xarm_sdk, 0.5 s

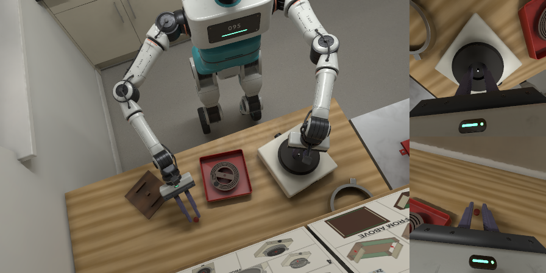R 744 -337 52, 79 19 -58, 23 -97 -1, 26. L 627 123 111, 0 0 -100, -39 -92 0, 29. Base. Camera 887 -204 1181, -38 -1 -93, 24 97 -10
right.set_servo_cartesian([743.6, -336.6, 52.4, -179.5, -54.8, 12.9])
right.set_gripper_position(170)
left.set_servo_cartesian([627.0, 123.3, 110.5, -180.0, 0.2, -23.0])
left.set_gripper_position(194)
base.move(0.0, 0.0, 0.0)

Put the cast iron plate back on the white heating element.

right.set_servo_cartesian([743.1, -336.6, 53.0, -179.5, -54.8, 12.9])
left.set_servo_cartesian([627.1, 123.3, 113.5, -180.0, 0.2, -23.0])
left.set_gripper_position(121)
base.move(-0.1, 0.0, 0.0)
